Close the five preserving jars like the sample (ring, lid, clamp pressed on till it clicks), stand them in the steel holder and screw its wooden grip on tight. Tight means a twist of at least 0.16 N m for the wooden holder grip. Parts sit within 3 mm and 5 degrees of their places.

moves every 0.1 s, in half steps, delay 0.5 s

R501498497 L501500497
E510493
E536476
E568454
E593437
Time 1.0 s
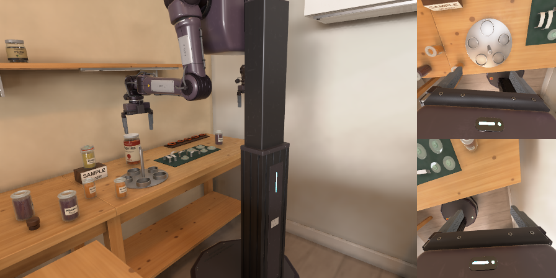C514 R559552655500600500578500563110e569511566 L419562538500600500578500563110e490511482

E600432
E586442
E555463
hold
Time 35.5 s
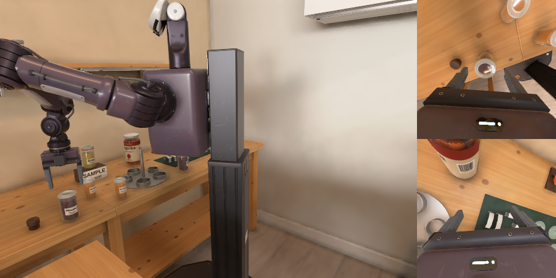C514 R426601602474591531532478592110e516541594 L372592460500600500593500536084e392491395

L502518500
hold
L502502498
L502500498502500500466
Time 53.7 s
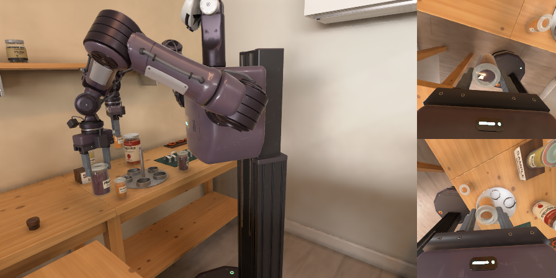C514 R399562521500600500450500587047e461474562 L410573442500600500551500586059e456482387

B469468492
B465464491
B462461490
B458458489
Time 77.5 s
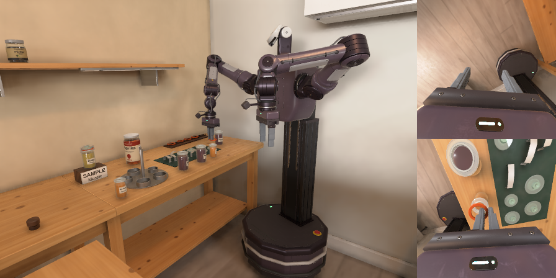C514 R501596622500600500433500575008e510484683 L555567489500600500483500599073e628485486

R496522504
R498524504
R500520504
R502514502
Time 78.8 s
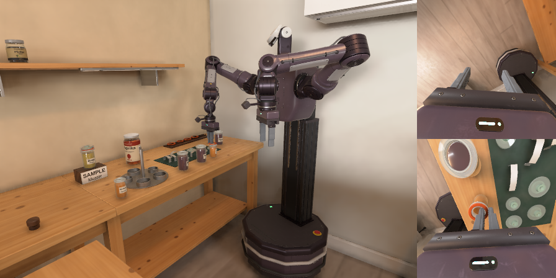C514 R501602623500600499434500575008e508486681 L555567490500600500483500599073e628485486

hold
R504490500
R504468500
R504460526498506502500
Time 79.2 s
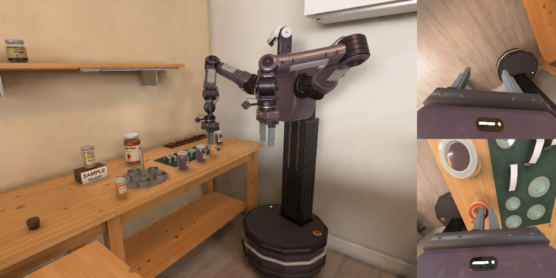C514 R500602623500600501434499575016e508486681 L555567489500600500483500599073e628484486

R505474572500518502500
R508490590500524500500e555556604
R507498576500520500500e550568589
R506500560500516500500e546534555
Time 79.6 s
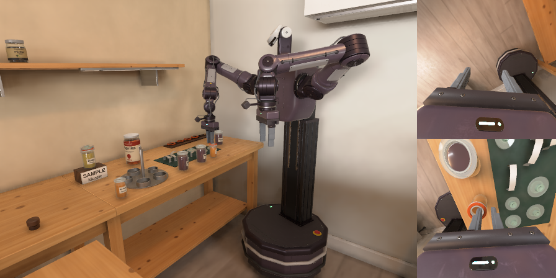C514 R500600623500600501434500575020e509485682 L555567489500600500483500599073e628485486

R506498554502514500500e544480525
R508496560502516500500e549450513
R509496576502520500500e561436508
R510494590500522500500
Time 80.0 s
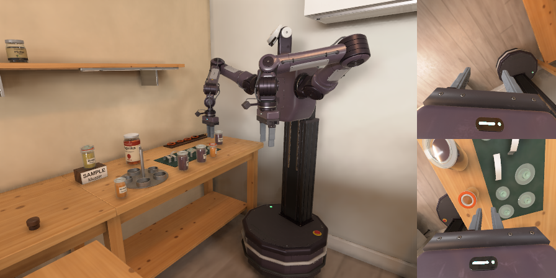C514 R501595636499600499444500583020e521495703 L555567490500600500483500599073e628485486

R511494601500526500500
R510496612500530500500
R510496620500532500500
R512496621500532500500
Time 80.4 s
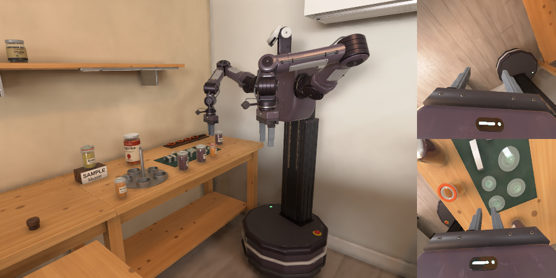C514 R502595649500600500454500589020e533486707 L555567489500600500483500599073e628484486

R512498621500532500500
R510500622502532500500
R510508620502532500500
R510516620500532500500
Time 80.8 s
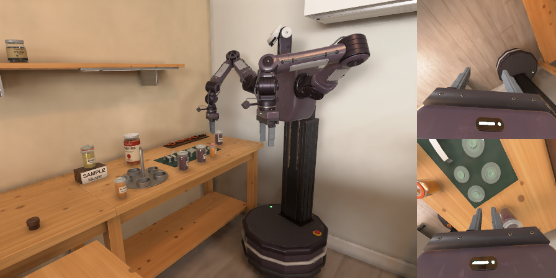C514 R504595672500600500473500596020e550474707 L555567490500600500483500599073e628485486

R510522618500532500500
R512524617502532500500
R512524617502532500500
R510524618500530500500
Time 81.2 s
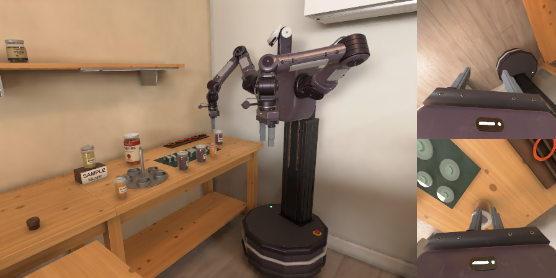C514 R506595699500600500498500600020e559471706 L555567490500600500483500599073e628484486

R510524618500530502500
R512524615502532502500
R512524613502532500500
R509522608502528500500
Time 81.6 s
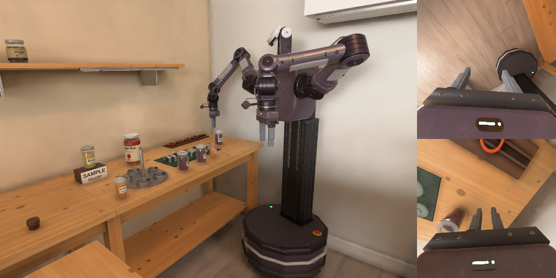C514 R508600725500600500522500598020e558475710 L555567490500600500483500599073e628485486

R508518592502524500500
R507512574502520500500
R505508548500514502500
R503502520
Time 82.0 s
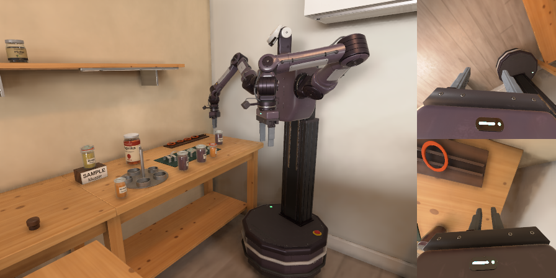C514 R510606751500600500545500589020e554485715 L555567490500600500483500599073e628485486

hold
R502498498502500500500
hold
hold
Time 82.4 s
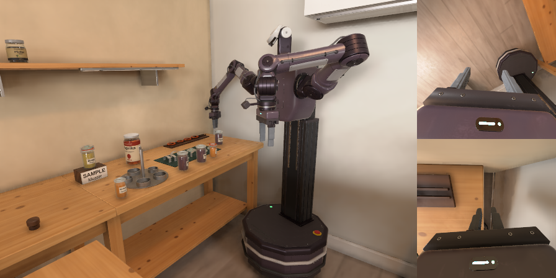C514 R511610770500600500559500581020e549494717 L555567490500600500483500599073e628485486

R502498500 B502501505
B508502519
B516504536
B521506550
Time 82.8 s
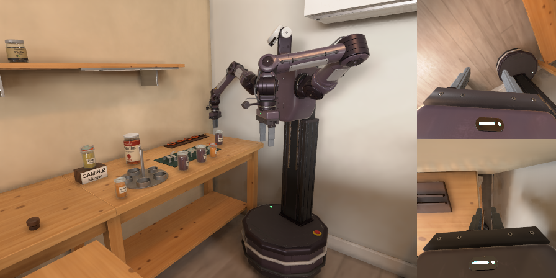C514 R511610771500600500560500580020e549495718 L555567490500600500483500599073e628485486

B523507554
B521506549
B515504536
B507502518
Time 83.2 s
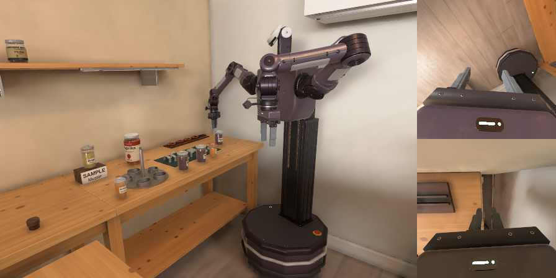C514 R504610766499600500557500582020e541495711 L559567487500600499479501598073e632485484

hold
hold
hold
hold
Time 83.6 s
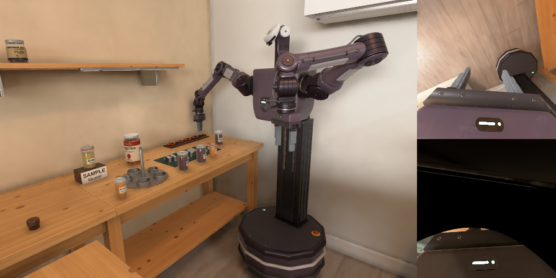C514 R475610739500600501544499590020e521495693 L571568471501600500465500594073e644485482

hold
hold
hold
hold
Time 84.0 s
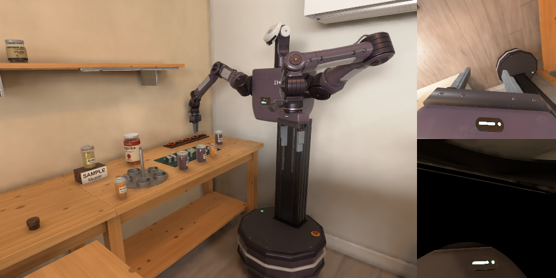C514 R472610737500600500543500590020e521495692 L573567471500600500463500593073e645485482

E486499
E459496
E429492
E413490
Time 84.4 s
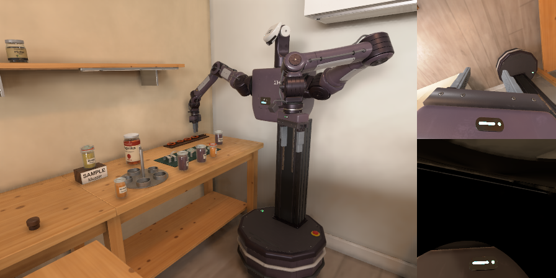C514 R472610736500600501543500590020e520495692 L573567470501600500463500593073e645485482

E419490
R502498500 E444493
hold
hold
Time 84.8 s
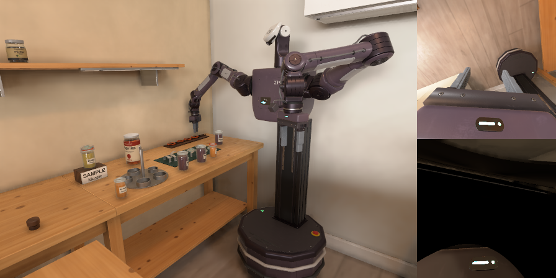C514 R472610736500600500543500590020e520495692 L573567470500600500463500593073e645485482

hold
hold
hold
hold
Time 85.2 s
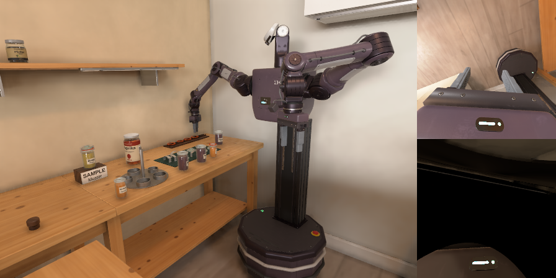C514 R472610736500600500543500590020e520495692 L573567470500600500463500593073e645485482

R504516501
R504532501
R502532499
R500526500
R502518499500500500500
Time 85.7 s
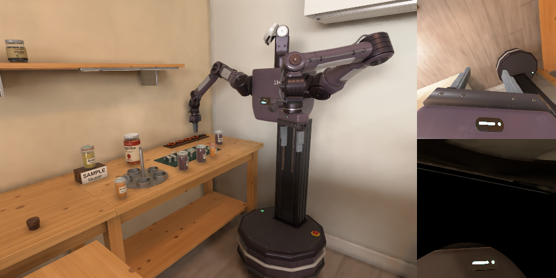C514 R472610736500600501543500590020e520495692 L573567470500600500463500593073e645485482

R504512499
hold
hold
hold
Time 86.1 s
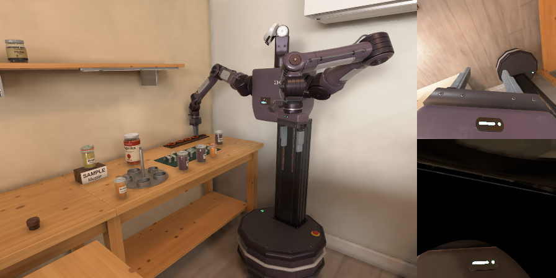C514 R472617737500600500543500590020e519499693 L573567470500600500463500593073e645485482

R503500501500500500480
hold
hold
hold
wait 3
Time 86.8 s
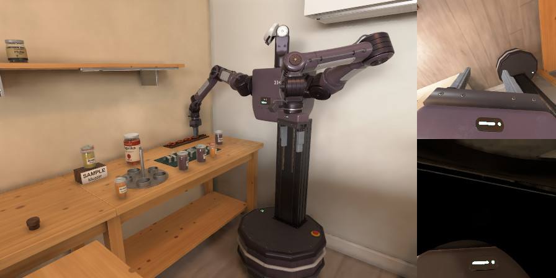C514 R472618736500600500543500590020e518500693 L573567470500600500463500593073e645485482

hold
R503476501
R500454494500498500500
R489458457500492500500
R476476415500484500500
R467484393500480500500
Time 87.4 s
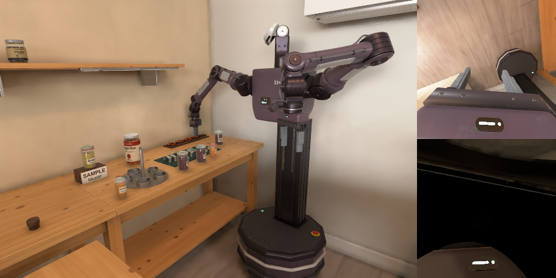C514 R472618736500600500543500590007e518500693 L573567470500600500463500593073e645484482

R465484387500480500500
R467484385497478499500
R468484384497478499500
R470484384500478500500
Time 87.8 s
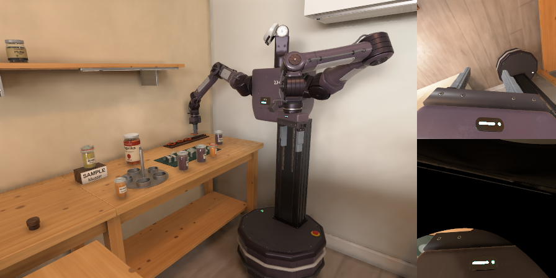C514 R470611730500600500539500592007e520493691 L573567471500600500463500593073e645485482

R472482381500478500500
R475482380498478501500
R478484381498478501500
R482484380500476500500
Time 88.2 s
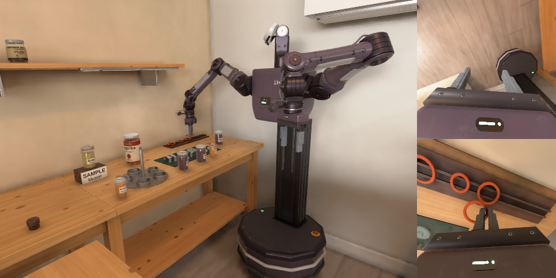C514 R462608705500600500523500597007e519489689 L573567470501600500463500593073e645484482

R486484381500478500500
R491484381500478500500
R493484381500478500500
R496484380500478500500
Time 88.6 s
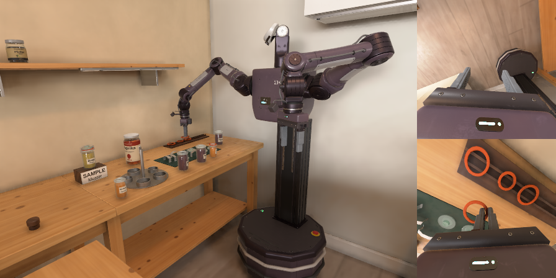C514 R456605679500600500507500600007e516490687 L573567470501600500463500593073e645484482

R501484387498478501500
R502488426498486501500
R503494468500494500500
R504496486
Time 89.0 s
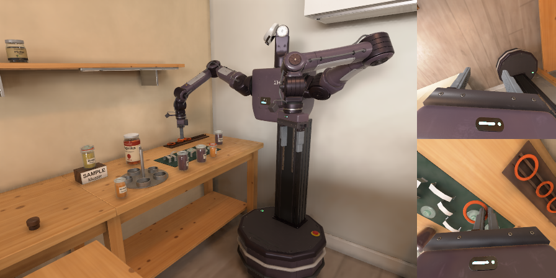C514 R453601652500600500489500599007e508497685 L573567470500600500463500593073e645484482

R503496489500498500500
R502496487500496500500
R502496487
R505498488500498500500 L502500499
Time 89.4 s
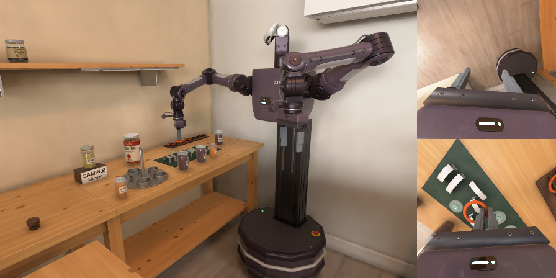C514 R453599633500600500477500597007e502507683 L573567470500600500463500593073e645485482

R503496489
R503496489500498500500
R503498489500498500500
R505498488500498500500
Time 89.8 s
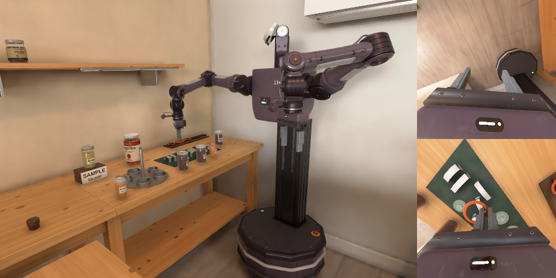C514 R453598630500600500474500597007e500510682 L573567470500600500463500593073e645485482

R504496486501496502500
R502496487e491512492 Le496500499
R504496486500498500500e493510492
R505498490e494514495
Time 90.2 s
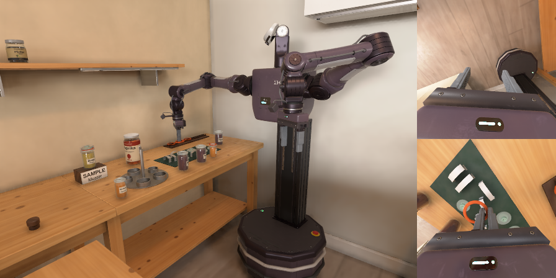C514 R453598627500600500473500596007e499513681 L573567470500600500463500593073e645485482

R501496491498498501500e494508495 Le496500499
R502496493e493502492
R505496490500498500500e491498492
R506494473500494500500e482470476
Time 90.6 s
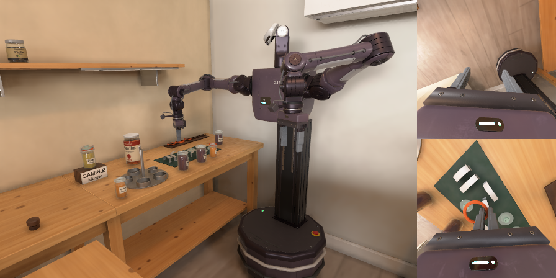C514 R453598624500600500471499596007e498514680 L573567470500600500463500593073e645485482

R508488439500488500500
R511484407498482501500
R516484388498480501500
R518484381498478501500
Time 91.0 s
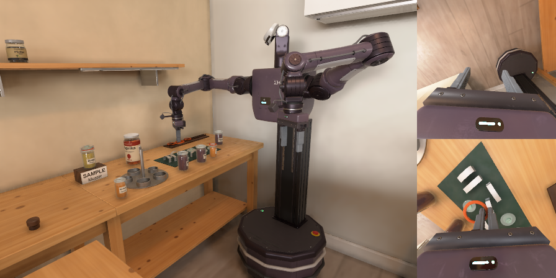C514 R453597622500600500470500595007e496515678 L573567470500600500463500593073e645485482

R519484385498478501500
R517484392498480501500
R515486412500484500500
R513488433500488500500
